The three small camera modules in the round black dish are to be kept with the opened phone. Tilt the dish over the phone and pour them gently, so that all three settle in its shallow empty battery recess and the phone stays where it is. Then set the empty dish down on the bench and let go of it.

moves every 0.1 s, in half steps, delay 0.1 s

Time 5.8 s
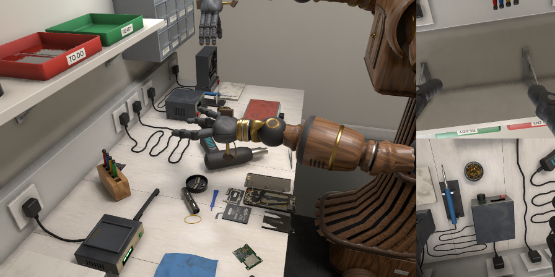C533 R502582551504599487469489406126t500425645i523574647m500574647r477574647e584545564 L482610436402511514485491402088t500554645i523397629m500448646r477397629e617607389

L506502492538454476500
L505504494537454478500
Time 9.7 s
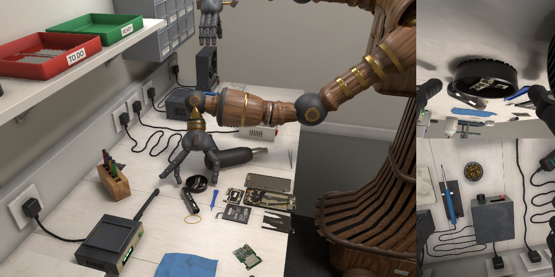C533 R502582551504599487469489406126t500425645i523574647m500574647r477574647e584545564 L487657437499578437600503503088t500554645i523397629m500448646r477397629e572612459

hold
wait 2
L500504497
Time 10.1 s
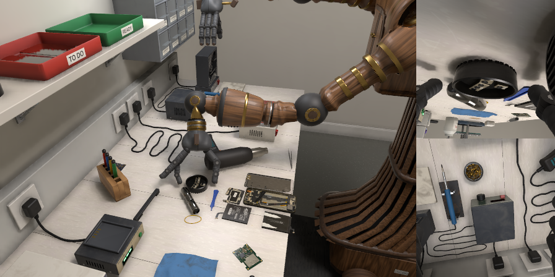C533 R502582551504599487469489406126t500425645i523574647m500574647r477574647e584545564 L487657437499578438600503503088t500554645i523397629m500448646r477397629e572612459

L501506498
L501508498
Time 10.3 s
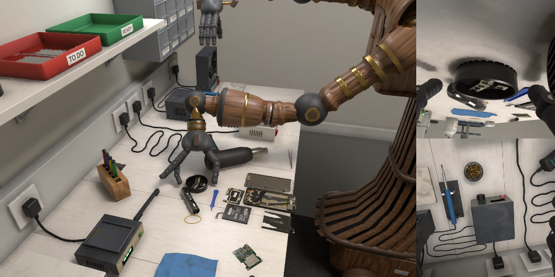C533 R502582551504599487469489406126t500425645i523574647m500574647r477574647e584545564 L487657437499578438600503503088t500554645i523397629m500448646r477397629e572612459

L501510498
L500510497
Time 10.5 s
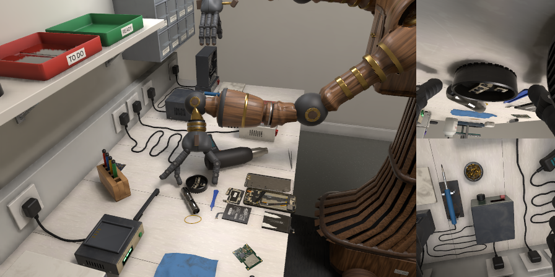C533 R502582551504599487469489406126t500425645i523574647m500574647r477574647e584545564 L487658437499578437600503503088t500554645i523397629m500448646r477397629e572612459

L501510498
L501512498t500501501
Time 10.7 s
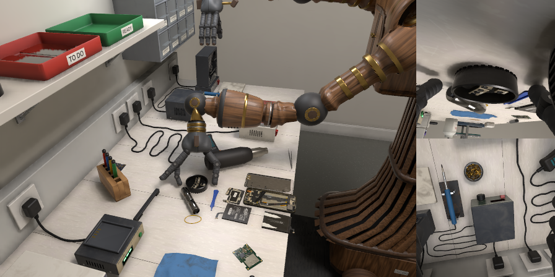C533 R503582551504599487469489406126t500425645i523574647m500574647r477574647e584545564 L487658437499578437600503503088t500554644i523397629m500448646r477397629e572612460

L500502497
hold
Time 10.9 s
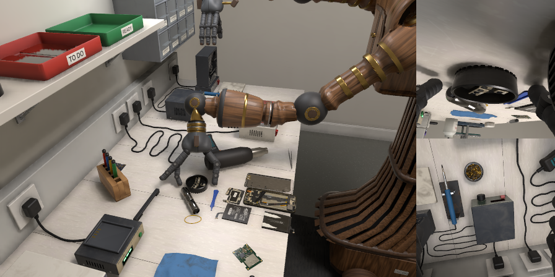C533 R503582551504599487469489406126t500425645i523574647m500574647r477574647e584545564 L487658437500578438600503503089t500554645i523397629m500448646r477397629e572612460

hold
Lt500499500
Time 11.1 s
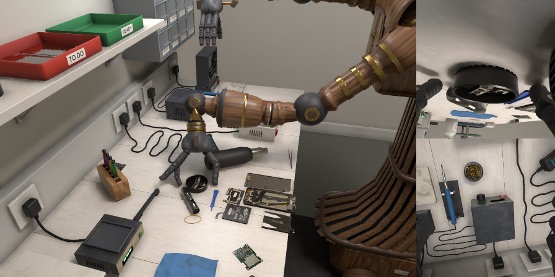C533 R502582551504599487469489406126t500425645i523574647m500574647r477574647e584545564 L487658437500578438600503503090t500555645i523397629m500448646r477397629e572612459

hold
L501504498t500498500
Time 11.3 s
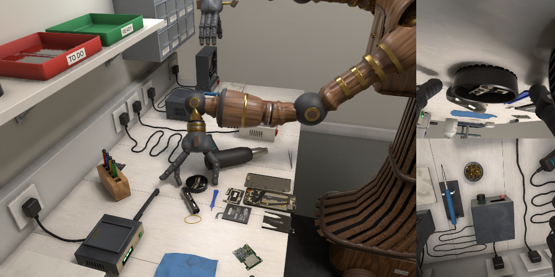C533 R503582551504599487469489406126t500425645i523574647m500574647r477574647e584545564 L487658437499578438600503503089t500555645i523397629m500448646r477397629e572612459

Lt500498499
L501502498
Lt500498499
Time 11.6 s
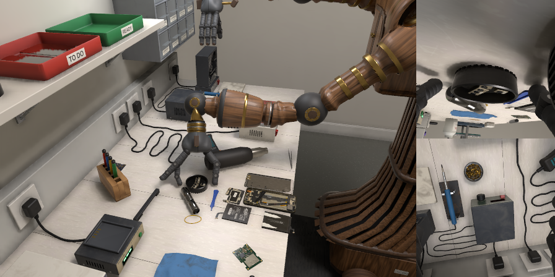C533 R502582551504599487469489406126t500425645i523574647m500574647r477574647e584545564 L487658437499578438600503503088t500554645i523397629m500448646r477397629e572612459

L501502498499500502500
Lt500501500
